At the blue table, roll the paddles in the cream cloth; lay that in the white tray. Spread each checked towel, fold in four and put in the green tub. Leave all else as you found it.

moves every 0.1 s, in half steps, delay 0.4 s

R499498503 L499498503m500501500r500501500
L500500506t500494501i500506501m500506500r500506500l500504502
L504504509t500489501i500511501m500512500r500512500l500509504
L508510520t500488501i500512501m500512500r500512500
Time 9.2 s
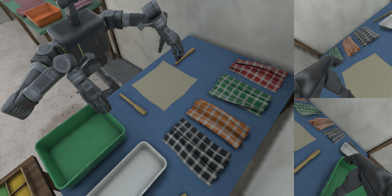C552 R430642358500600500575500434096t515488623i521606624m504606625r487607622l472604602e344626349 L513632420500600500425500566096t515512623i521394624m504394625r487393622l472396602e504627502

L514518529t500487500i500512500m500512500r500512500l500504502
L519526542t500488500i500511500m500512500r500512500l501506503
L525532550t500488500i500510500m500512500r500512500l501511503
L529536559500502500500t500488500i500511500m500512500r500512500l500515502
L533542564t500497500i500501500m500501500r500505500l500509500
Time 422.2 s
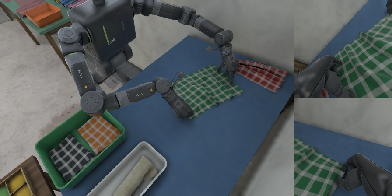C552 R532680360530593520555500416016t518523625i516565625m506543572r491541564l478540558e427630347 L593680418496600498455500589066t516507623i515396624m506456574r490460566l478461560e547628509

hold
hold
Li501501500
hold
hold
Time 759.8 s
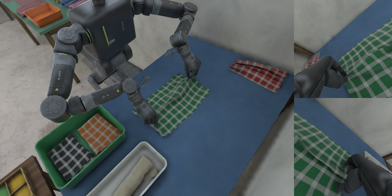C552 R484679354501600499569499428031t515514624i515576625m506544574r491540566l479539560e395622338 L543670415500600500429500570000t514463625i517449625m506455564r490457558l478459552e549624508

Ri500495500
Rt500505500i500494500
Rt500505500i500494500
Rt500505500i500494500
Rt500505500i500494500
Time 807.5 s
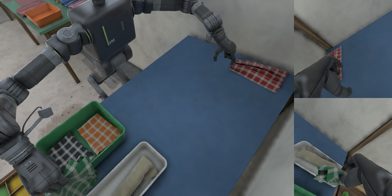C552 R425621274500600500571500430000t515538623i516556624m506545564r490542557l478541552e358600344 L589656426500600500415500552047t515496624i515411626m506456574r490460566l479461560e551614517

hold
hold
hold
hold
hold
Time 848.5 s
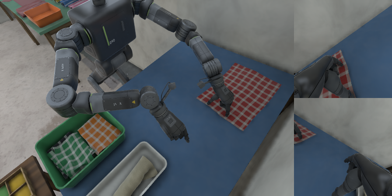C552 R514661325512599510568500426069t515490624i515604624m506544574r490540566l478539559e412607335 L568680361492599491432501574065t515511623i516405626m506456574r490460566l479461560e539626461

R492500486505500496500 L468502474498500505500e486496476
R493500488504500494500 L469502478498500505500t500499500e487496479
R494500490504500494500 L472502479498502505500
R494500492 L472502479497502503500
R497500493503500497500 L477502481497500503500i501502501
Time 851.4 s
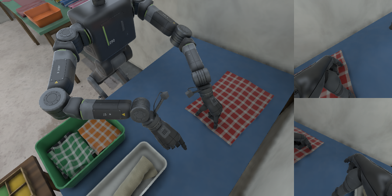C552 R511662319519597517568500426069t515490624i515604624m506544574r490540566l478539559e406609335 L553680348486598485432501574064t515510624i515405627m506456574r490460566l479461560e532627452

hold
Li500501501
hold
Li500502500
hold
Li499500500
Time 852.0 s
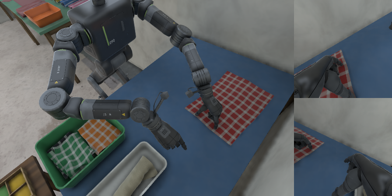C552 R511662319519597517568500426069t515490624i515604624m506544574r490540566l478539559e406609335 L553680348485598485432501574066t515511624i516403626m506456574r490460566l479461560e532627451

hold
Li499501500
hold
hold
Lt499499500
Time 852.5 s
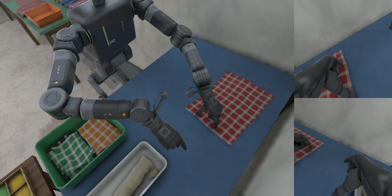C552 R511662319519597517568500426069t515490624i515604624m506544574r490540566l478539559e406609335 L553680348485598485432501574066t515511623i515404626m506456574r490460566l479461560e532627451

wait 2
R503496503 L502492506
R504496505498500501500 L503480507t500499500i500502501
R506496504 L506470508i500503501
R504498505499500503500 L505468507t500501500i500495499
L502478506i500492498
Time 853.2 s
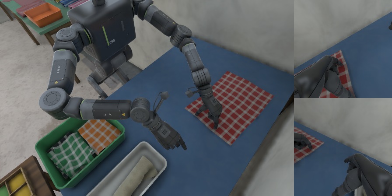C552 R511662319519597517568500426069t515490624i515604624m506544574r490540566l478539559e406609335 L553680348485598485432501574066t515510623i515403626m506456574r490460566l479461560e532627452

L500490504i500492498
hold
hold
hold
hold
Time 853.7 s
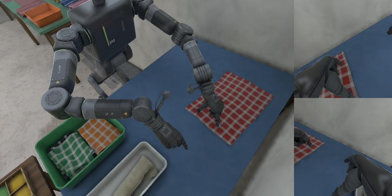C552 R512662319518597517568500426069t515490624i515604624m506544574r490540566l478539559e407609335 L554675349485598486432500574069t514511623i515397625m506456574r490460566l479461560e533625453

hold
L502498504
hold
hold
L500496504
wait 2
R510496509498500501500t500505501i500495501 L512488512502500499500t501492501i500505501
R521496515497502503500t500510501i500489501e528494504 L528478525503502497500t501486501i500511501
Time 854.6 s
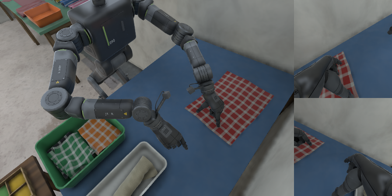C552 R512662319518597517568500426069t515490624i515604624m506544574r490540566l478539559e407609335 L554675349485598486432500574070t514511623i515396624m506456574r490460566l479461560e534625453

R538498523493502505500t500513500i500487500e546492507 L551464544504502494500t500487500i500513500
R547498530492502508500t500511500i500489500 L566460559508502492500t500489500i500511500
R554500536492502508500t500510500i500495500 L573462567510502492500t500498500i500501500
R556498535492502508500t500506500i500494500 L576468568510502492500t500492500i500507500m500500498r500500498l500499499e531476543
R553500534492502508500t500501500i500499500 L573480567508502492500t500497500i500503500m499500500r499500500l500499500e528480541
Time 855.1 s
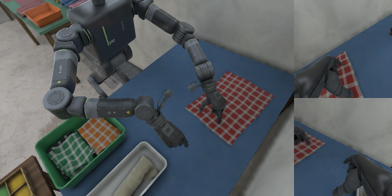C552 R517662322516598514567500426050t515502625i515590625m506544574r490540566l478539559e412608336 L561670354488599488433501574049t515497624i515409625m506456574r490460566l479461560e537624456

R551500535492502508500t500504500i500495500m500500499r500500499 L573490567509502490500t500496500i500505500m500500501e524484538
R553502539493500505500t500501500i500498500m500499500r499500500 L573498567509500490500t500497500i500504500m500500501
R554502541493500505500t500501500i500497500 L578498567509500490500t500499500i500501500l500501500
R553502539493500505500i500501500 L578498567508500492500t500497500i500504500r501500499
R551504540494502507500i500501500 L575496566507500491500t500501500i500499500r501500500
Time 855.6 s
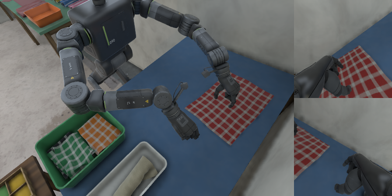C552 R528663329510599509566500425040t515509625i515585625m506544574r490540566l478539559e428607340 L578666369494600495434500575040t515490624i515415625m506456574r490460566l479460559e544619467

R548506537 L569496562507500491500
R545506536495500504500m500501500e557498539 L562498556507500491500
R541508531495500504500 L556500551506500493500
R538508530495500504500 L552504548506500493500
R536512529497500503500 L551508546506500493500
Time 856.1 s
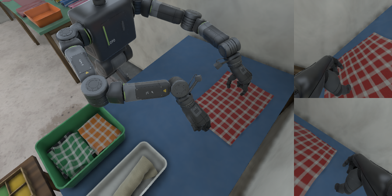C552 R541665338505600504566500424038t515510625i515583625m506543574r490540566l478539559e443608348 L597666385502600501434500575037t515489624i515418625m506456574r490460566l478461559e548617475

R535514527496500502500 L551510544506500493500
R531514524496500502500 L545512540506500493500
R526512522496500502500 L539512536504500494500
R520508518 L526510526505500496500
R512504512498500501500 L517506519503500497500
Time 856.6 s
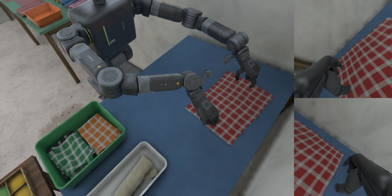C552 R551668344502600501566500425039t515510625i515583625m506544574r490540566l478539559e455609357 L611667396507600506434500575038t515489624i515417625m506456574r490460566l478461559e549617478

R504502505 L505500507
L502498504
R497498499
hold
hold
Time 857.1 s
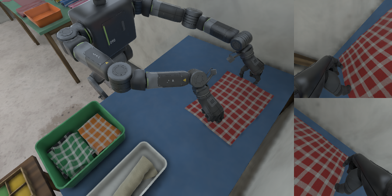C552 R556670348500600499566500425039t515510625i515583625m506544574r490540566l478539559e460610364 L618670402510599509434500576038t515489624i515417625m506456574r490460566l478461559e549617478

hold
L496496500e500492496
R496496500 L493496499
R493496499
hold
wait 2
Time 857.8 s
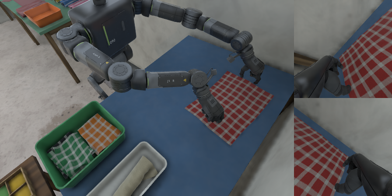C552 R556670348500600499566499425039t515510625i515583625m506544574r490540566l478539559e461610364 L618670402511599509434500576038t515489624i515417625m506456574r490460566l478461559e549616478

R498504501 L498502501
R498510501500502500500 L501510502
R496520502500504500500 L503518503
R496526502500506500500 L506524504499502498500
R496528502500506500500 L506526504
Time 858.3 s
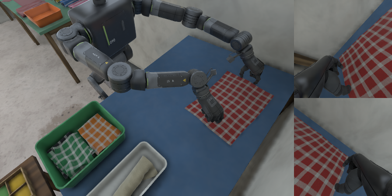C552 R556670348500600499566499424039t515510625i515583625m506544574r490540566l478539559e460610364 L618670402511599509434500576038t515489624i515417625m506456574r490460566l478461559e549616478

R496524502 L502524504
R496520500499502498500 L499518503
R496516500 L498516501
R497512499 L498510501
R498508501 L496506500
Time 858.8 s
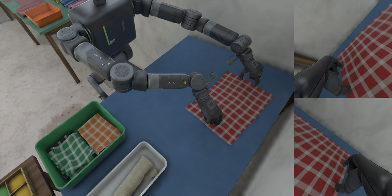C552 R556676348500600500563500422039t515510625i515583625m506544574r490540566l478539559e461613366 L620677403511599509435501576038t515489624i515417625m506456574r490460566l478461559e548619476

L496502500
R496500502t500501500
hold
hold
Rt501502500i500497500 Lt500498500i500503500
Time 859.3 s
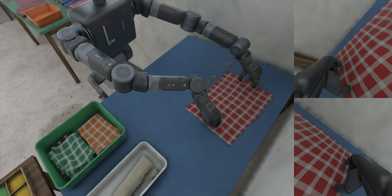C552 R556679348501600499562499422039t515510625i515583625m506544574r490540566l478539559e462615367 L620680403511599509435501576038t515489624i515417625m506456574r490460566l478461559e547620475

Rt500504500i500495500 Lt500495500i500505500
Ri500495500 Li500505500
Rt500504500i500495500 Li500505500
Rt501504500i500495500 Lt501496500i500505500
Rt501504500i500495500 Lt501496500i500505500
Rt501504500i500495500 Lt501496500i500505500
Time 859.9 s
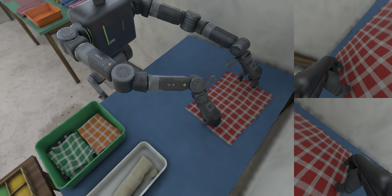C552 R556680348500600500562499422035t515512624i515579625m506544574r490540566l478539559e462615367 L620680403511599509435501576034t514488624i515421625m506456574r490460566l478461559e547620474

Rt500505500i500495500 Lt501495500i500505500
Rt500505500i500495500 Li500505500
Rt500505500i500495500 Lt500495500i500506500
Rt500505500i500495500 Lt500495500i500506500
Rt500505500i500495500 Lt500495500i500506500
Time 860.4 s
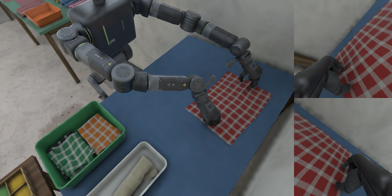C552 R556679348500600500562499422028t515515624i515572625m506544574r490540566l478539559e462615367 L620679403511599509435501576029t514485624i515426626m506457574r490460566l478461559e547620474

Rt500506500i500494500 Lt501495500i501507500
Rt500506500i500494500 Lt501494500i501507500
Rt500506500i500494500 Lt501494500i501507500
Rt501506500i501494500 Lt500495500i500508500
Rt501507500i501494500 Lt500494499i501508499
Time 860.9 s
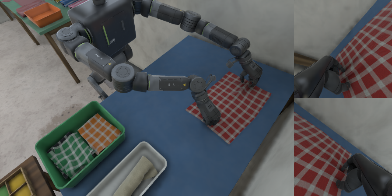C552 R556679348500600500562499422019t515520625i515564626m506544574r490540566l478539559e462615367 L620679403511599508435501576020t514479625i515433626m506457574r490460566l478461559e547620474

Rt500507500i501493500 Lt500494500i501509499
Rt500507499i501493499 Lt500495500i501508499
Rt500507499i501493498 Lt500496500i501507499
Rt500507499i501494498 Lt500495500i501507499
Rt500503499i500498499 Lt500494500i501507499
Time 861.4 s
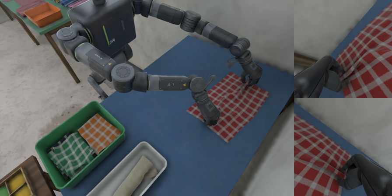C552 R556679348500600500562499422006t515528625i516555626m506544574r490540566l478539559e462615367 L620679403512599508435501576006t515470624i516443626m506456574r490460566l478461559e547620474

Rt501508498i501494498m500500498r500500499l501500499 Lt500493499i501502499
Rt501509497i501492497m500500497r501500497l501500497 Lt500493498i501507498
Rt501509498m500500497 Lt501490497i502509497m500500497r500500497l501499498
Rm500500497r500500497l501500497
Rm500500497r500500497 Li501508497m500500497r500500497l501500497
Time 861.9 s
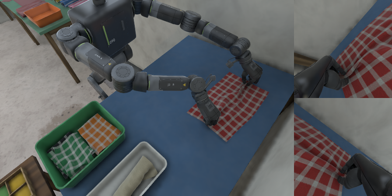C552 R556679348501600499562499422002t515531625i517552625m506544574r490540566l478539559e462615367 L620679403511599508435501576001t515468625i517448626m506456574r490460566l478461559e547620474

Rm500500497r500500497l500500498 Lm500500497r500500497l500500498
Rm500500497r500500497l500500498 Lm500500497l500500498
Rm500500497r500501498l500501498 Lm500500497r500500497l500500498
Rm500500497 Lm500500497l500499498
Rr499501499l500501499 Lm500500497r499499498l500499498
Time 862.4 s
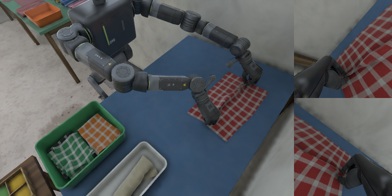C552 R556679348501600499562499422001t515532624i517551625m506544569r490540561l479539555e462615367 L620679403511599508435501576000t514464624i517450625m506456570r491460562l479461556e547620474

Rr499501499l500501499 Ll500499498
Lm500499498r500499499
Rr500501499 Lr500499499
Rr500501499 Lr500499499
Lr500499499
hold
